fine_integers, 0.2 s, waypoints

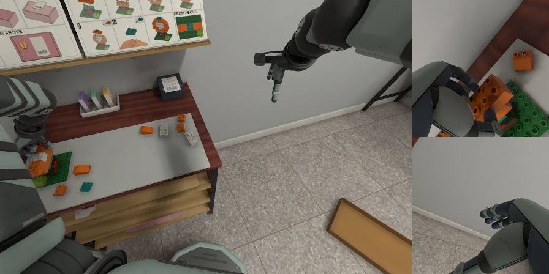R 550 -115 1104, 0 0 -100, 100 0 0, 81, tips 13 -10 103, 18 89 104, 3 90 105, -11 90 102. L 377 623 886, 2 0 -100, 43 -90 1, 18, tips 14 -18 91, 14 -59 92, 5 -38 52, -8 -36 47. Base. Camera 128 12 1398, 60 8 -79, 14 -99 0
55000,-11523,110368,-22207,-22213,39,8060,1252,-1033,10330,1775,8897,10428,330,8961,10529,-1055,8988,10218,37726,62259,88647,30577,6829,257,1760,1436,-1849,9076,1390,-5942,9172,535,-3796,5244,-842,-3555,4680,0,0,0

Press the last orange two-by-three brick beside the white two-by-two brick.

54993,-11525,110397,-22211,-22213,46,8060,1251,-1032,10330,1776,8897,10428,329,8961,10529,-1056,8988,10219,37756,62255,88816,30576,6828,249,1935,1436,-1649,9076,1403,-5962,9149,535,-3798,5235,-840,-3558,4672,1,-3,-3
